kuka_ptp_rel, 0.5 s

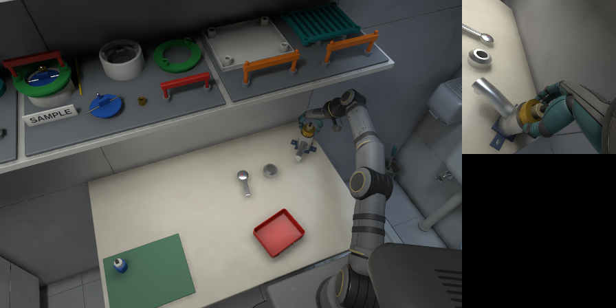R joints 36 63 25 35 12 69 -70, 628 -180 109, 0 0 -100, 76 65 0, 43, tips 12 10 105, 20 66 106, 3 65 106. Torso joints 506. Base. Camera -10 374 1053, 54 -21 -81, -34 -94 1

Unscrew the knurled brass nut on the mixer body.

PTP_REL {A1 -6.78, A2 -20.50, A3 -14.62, A4 33.46, A5 -0.65, A6 -33.15, A7 39.17}
GRIP(55.5)
SET_thumb({thumb_x 0.9, thumb_y -4.8, thumb_z 0.1})
SET_index({index_x -0.3, index_y 7.6, index_z 0.2})
SET_middle({middle_x 0.0, middle_y 8.3, middle_z 0.3})
